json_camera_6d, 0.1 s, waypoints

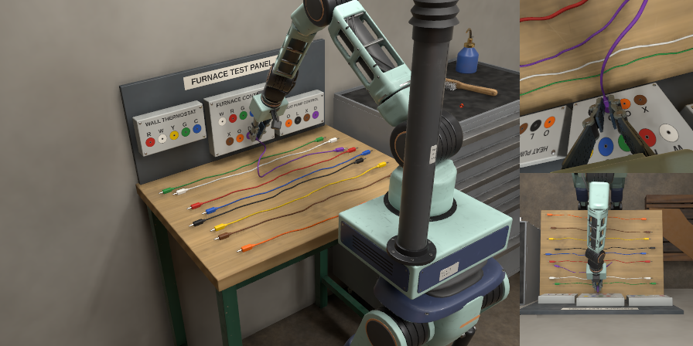R -12 -124 1668, -25 50 83, -85 30 -43, 11. Base. Camera 785, -6 -87 -48
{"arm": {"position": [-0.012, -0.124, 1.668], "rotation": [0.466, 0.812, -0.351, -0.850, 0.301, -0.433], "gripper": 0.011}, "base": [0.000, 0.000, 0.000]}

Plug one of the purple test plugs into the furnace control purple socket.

{"arm": {"position": [-0.015, -0.127, 1.672], "rotation": [0.466, 0.815, -0.344, -0.846, 0.297, -0.442], "gripper": 0.000}, "base": [0.000, 0.000, -0.001]}
